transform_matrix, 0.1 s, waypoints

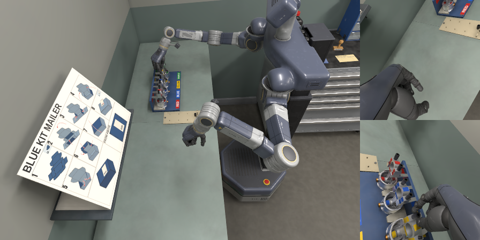R 648 -255 160, 2 2 -100, 70 71 3, 0, tips 6 39 125, 26 55 126, 7 44 74, -10 41 66, -22 40 60. L 419 372 241, -24 11 -96, -88 40 26, 12, tips 15 -27 124, 15 -65 125, 7 -43 74, -10 -40 66, -22 -39 60. Base. Camera 408 928 1074, 9 -64 -77, -100 -3 -9
right matrix: -0.713 0.700 0.025 0.648 0.701 0.713 0.023 -0.255 -0.002 0.034 -0.999 0.160; gripper: 0.000; thumb: 0.006 0.039 0.125; index: 0.026 0.055 0.126; middle: 0.007 0.044 0.074; ring: -0.010 0.041 0.066; little: -0.022 0.040 0.060
left matrix: -0.416 -0.877 -0.240 0.419 -0.909 0.402 0.107 0.372 0.002 0.263 -0.965 0.241; gripper: 0.012; thumb: 0.015 -0.027 0.124; index: 0.015 -0.065 0.125; middle: 0.007 -0.043 0.074; ring: -0.010 -0.040 0.066; little: -0.022 -0.039 0.060
base: 0.000 0.000 0.000

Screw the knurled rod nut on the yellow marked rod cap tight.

right matrix: -0.715 0.699 0.015 0.648 0.699 0.715 0.016 -0.255 0.001 0.022 -1.000 0.161; thumb: 0.015 0.042 0.123; index: 0.020 0.051 0.124; middle: 0.007 0.044 0.073; ring: -0.010 0.041 0.065; little: -0.021 0.040 0.059
left matrix: -0.423 -0.874 -0.238 0.420 -0.906 0.408 0.113 0.373 -0.001 0.263 -0.965 0.241; gripper: 0.013; index: 0.015 -0.066 0.125; middle: 0.006 -0.043 0.074; little: -0.021 -0.039 0.060
base: 0.000 0.000 0.001
